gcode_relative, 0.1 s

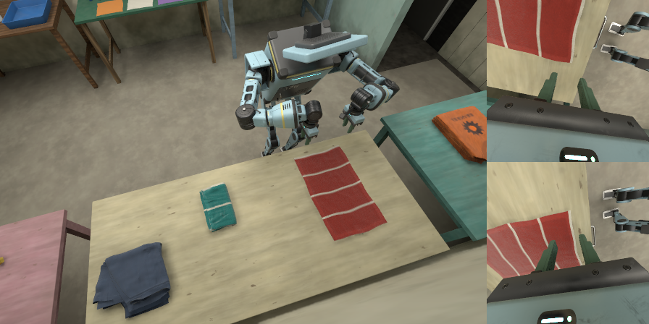R 483 -121 1002, 3 -1 -100, -100 -1 -3, 43. L 482 122 1004, 4 1 -100, -100 0 -4, 41. Base. Camera 1089 -595 2000, -49 11 -86, 28 96 -4

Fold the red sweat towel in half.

T1 G91 G1 X0.0 Y0.0 Z-9.2
T2 G91 G1 X0.0 Y0.0 Z-8.7
